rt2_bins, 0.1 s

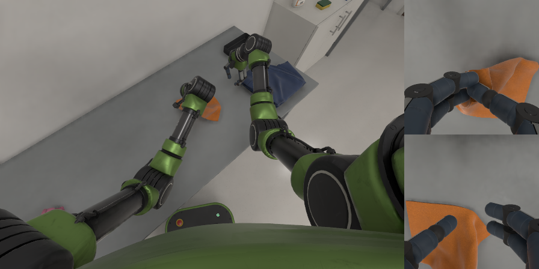R 708 -281 175, 0 1 -100, -81 -59 -1, 32, tips 0 -25 145, 12 23 147, -12 24 146. L 580 -52 162, 7 0 -100, 89 46 6, 0, tips 0 4 140, 12 -1 142, -12 -8 145. Base. Camera 96 -13 883, 43 -8 -90, -18 -98 0

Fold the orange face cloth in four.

0 122 132 122 129 129 124 193 128 129 128 128 126 128 128 127 128 129 128 130 127 127 127 255 128 128 128 128 128 128 128 128 128 128 128 128
